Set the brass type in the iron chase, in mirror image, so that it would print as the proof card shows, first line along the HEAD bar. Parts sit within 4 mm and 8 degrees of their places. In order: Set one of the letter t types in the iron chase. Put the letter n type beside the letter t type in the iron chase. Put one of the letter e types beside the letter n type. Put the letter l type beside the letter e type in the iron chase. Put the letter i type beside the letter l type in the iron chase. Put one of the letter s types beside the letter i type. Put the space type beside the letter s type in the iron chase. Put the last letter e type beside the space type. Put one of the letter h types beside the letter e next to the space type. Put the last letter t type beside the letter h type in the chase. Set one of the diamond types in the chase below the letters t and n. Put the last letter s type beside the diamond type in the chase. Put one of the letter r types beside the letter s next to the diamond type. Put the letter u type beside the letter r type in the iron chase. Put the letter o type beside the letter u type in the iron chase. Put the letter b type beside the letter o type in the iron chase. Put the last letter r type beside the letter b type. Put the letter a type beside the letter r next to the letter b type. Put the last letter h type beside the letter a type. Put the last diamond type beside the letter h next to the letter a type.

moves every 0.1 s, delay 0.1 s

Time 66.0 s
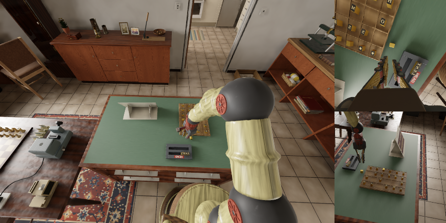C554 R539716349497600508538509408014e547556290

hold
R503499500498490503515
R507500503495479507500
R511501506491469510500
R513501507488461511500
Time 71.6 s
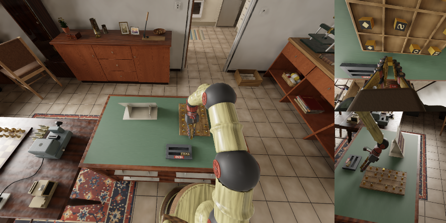C554 R550724355505587451599500511014e550583319

R502481496508493501500
R504486492517485504500
R506492488525479507500
R506494487525478509500
R506496490521481510500
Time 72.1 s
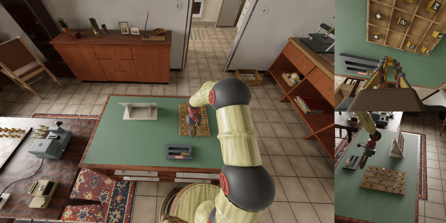C554 R552718351507598479594501535014e552564300

R505498493518483510500
R504499493517484510500
R504498493515485509500
R506498493512487509500
R506498494510488510500
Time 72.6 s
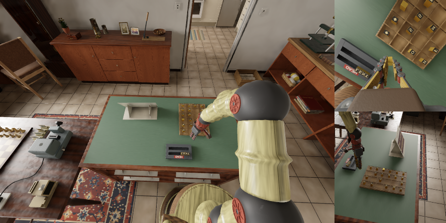C554 R554717348491599511578500563014e559558287

R505499495510488510500
R504499495511488510500
R505500494511486513500
R506501493513483517500
R508501493514480521500
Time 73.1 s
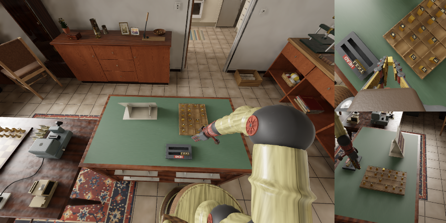C554 R556718346466591524560501580014e568568275

R507503494513482519500
R506507495509486516500
R503512496505491510500
R501515497
R499515498
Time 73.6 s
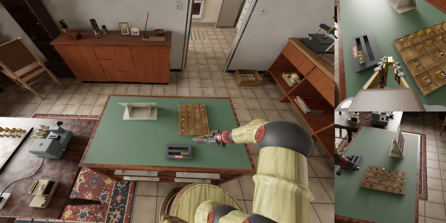C554 R559723344437573526538501592014e579583279

R499514498
R500510499
R500505499
R501501499
hold
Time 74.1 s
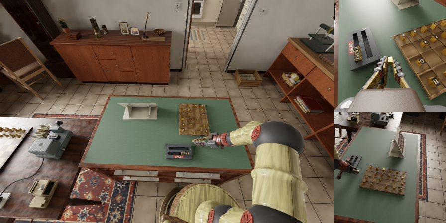C554 R559729344437573526538500592014e580586281

hold
hold
R500499499
R500501499
R500503499
hold
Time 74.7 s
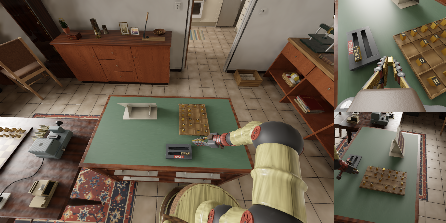C554 R559730344437573526538500592014e581587282

R500498499
hold
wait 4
R500499499500500500515
hold
hold
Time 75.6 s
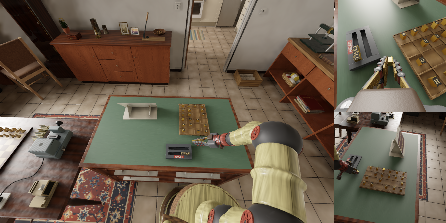C554 R559730344437573526538500592014e581587282

hold
hold
hold
R500498498
R500495498
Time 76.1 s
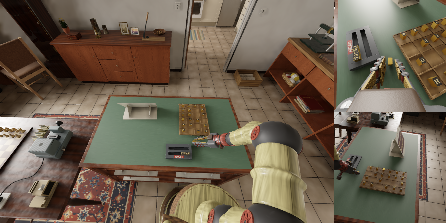C554 R559730344437573526538501592029e581587282

R500490499
R499487500498500494500
R497487501495500487500
R495490501492500481500
R495495501490499477500
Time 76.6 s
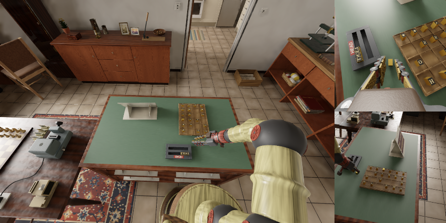C554 R558725344450584521539500592029e573578279

R495498502489499475500
R495499503489500475500
R495499503491500477500
R495498503492500480500
R496498501492500481500
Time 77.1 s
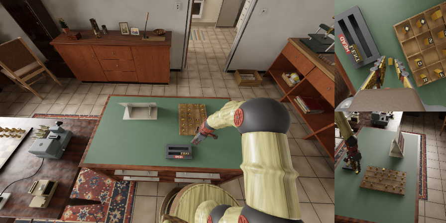C554 R555725345487599505538500592029e561568286

R496499501492499481500
R496500501490499478500
R495499502487500470500
R495498504487500467500
R496498503492500477500
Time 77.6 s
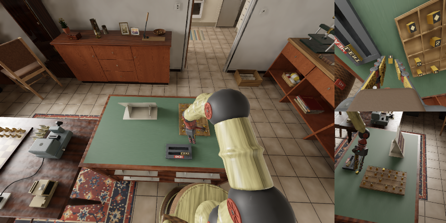C554 R552725346536592484538501592029e540574300

R500498501497500489500
R503497498499500496500
hold
R500499498500500499500
hold
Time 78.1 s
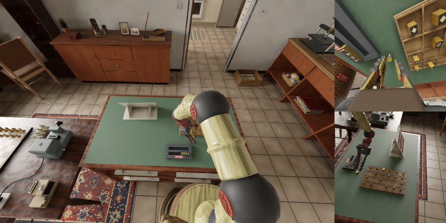C554 R552725347545587481538500592029e536578302

hold
hold
hold
hold
hold
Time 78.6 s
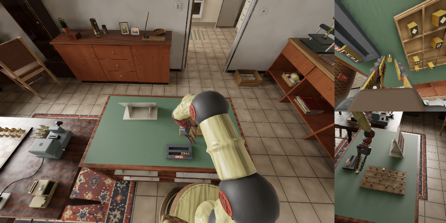C554 R552725346546587481538500592029e536578302

R501499499
hold
hold
R501498499
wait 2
R501500498
R502502498500501500500
R502503498
R501503498500501500500
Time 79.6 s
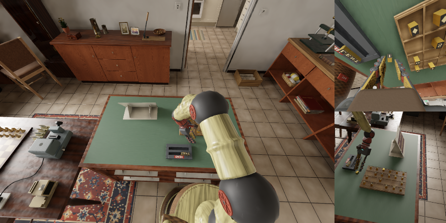C554 R553726346546587481539500592029e536579303

R501504498500501500500
R501504498
R501504498
R501504499
R500504499
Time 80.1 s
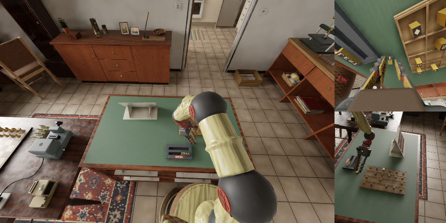C554 R553729346545587480540500592029e536581305

R500502499
R501500499500500500500
R501499499
hold
hold
